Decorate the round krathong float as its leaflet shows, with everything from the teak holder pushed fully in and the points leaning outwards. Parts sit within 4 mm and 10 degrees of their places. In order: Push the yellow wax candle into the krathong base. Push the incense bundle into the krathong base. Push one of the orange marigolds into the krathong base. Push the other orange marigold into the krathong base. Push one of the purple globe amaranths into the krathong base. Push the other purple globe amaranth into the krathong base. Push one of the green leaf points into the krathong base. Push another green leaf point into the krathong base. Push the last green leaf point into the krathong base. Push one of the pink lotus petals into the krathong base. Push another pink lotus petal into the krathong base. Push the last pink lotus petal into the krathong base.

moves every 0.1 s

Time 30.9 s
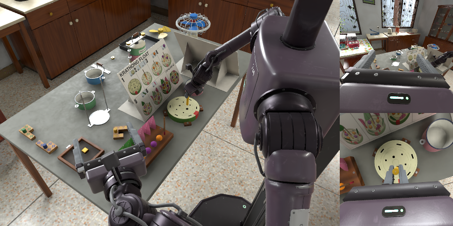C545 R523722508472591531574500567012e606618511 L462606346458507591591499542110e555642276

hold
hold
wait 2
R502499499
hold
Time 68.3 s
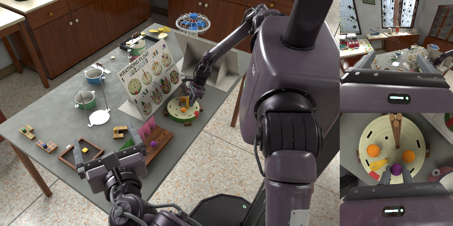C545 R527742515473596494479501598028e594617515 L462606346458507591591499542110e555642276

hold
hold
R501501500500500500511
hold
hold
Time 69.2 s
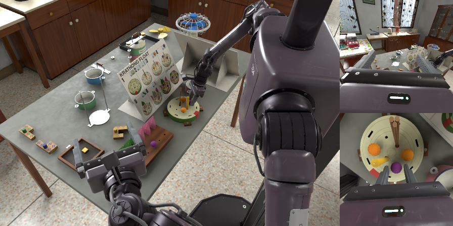C545 R528739516473596494479500598039e594614516 L462606346458507591591499542110e555642276

R510463498500503500500
R509459491501505499500
R506461479501506499500
R500469468501507499500
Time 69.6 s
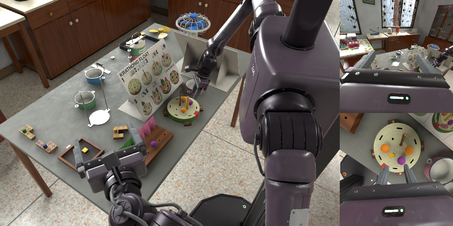C545 R531722510474597497487499599039e588591519 L462606346458507591591499542110e555642276

R493478459501506500500
R488488455501506500500
R484496454501506499500
R479501455501506499500
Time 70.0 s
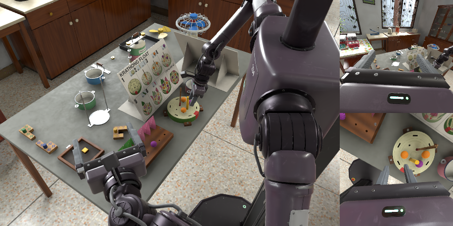C545 R526718492475597501496498600039e590596519 L462606346458507591591499542110e555642276

R477505457501507500500
R475508458501507500500
R473509460501506500500
R471511460501506500500
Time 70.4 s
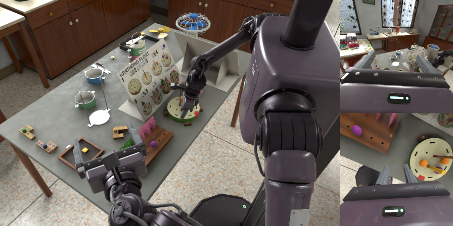C545 R513721472475597505507496600039e592627512 L462606346458507591591499542110e554642276

R470512461501506500500
R469513463501506500500
R468514464501506500500
R467515466501506500500
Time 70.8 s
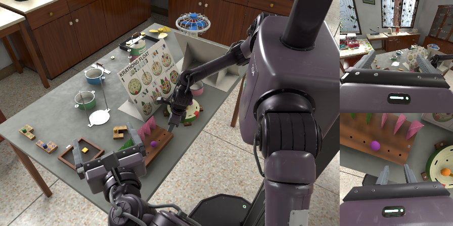C545 R498728455476597509516495599039e580649497 L462606346458507591591499542110e555642276

R467517469501506501500
R468518473501506501500
R470517478502507501500
R477518486501506501500
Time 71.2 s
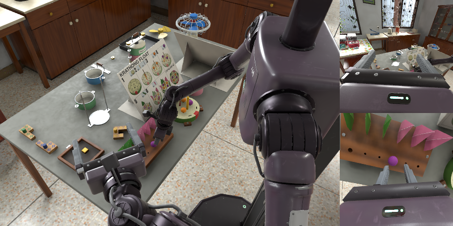C545 R484736444477596514526492596039e566657483 L462606346458507591591499542110e555642276

R486520496500504501500
R493519502500502501500
R496516504
R498511503
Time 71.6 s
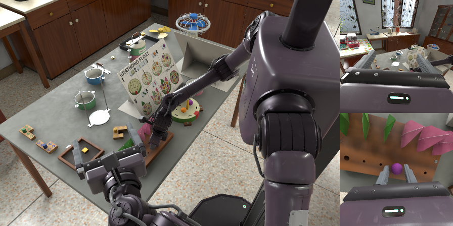C545 R480744444477596515529492595039e560657481 L462606346458507591591499542110e555642276

R500505502
hold
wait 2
R502499501500500500461
hold
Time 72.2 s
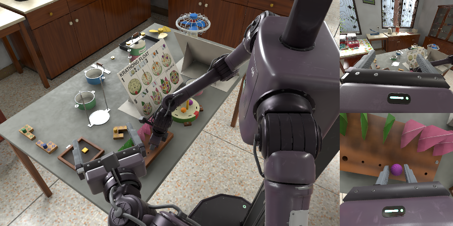C545 R480745444477596515528492596039e560657481 L462606346458507591591499542110e555642276

hold
R501500500
hold
hold
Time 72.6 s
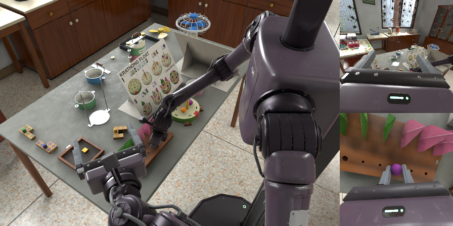C545 R480745444477596515529492596028e560657481 L462606346458507591591499542110e555642276

R501494501
R501483501
R503477505500504500500
R507480513500511500500
